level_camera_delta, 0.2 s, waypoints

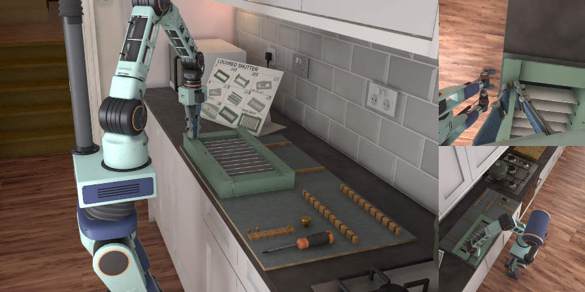R -96 622 1734, 0 100 -1, 75 1 66, 14. Base. Camera 712, 0 36 93, 100 -1 0

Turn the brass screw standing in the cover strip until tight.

R495501504501500500499 B500500500
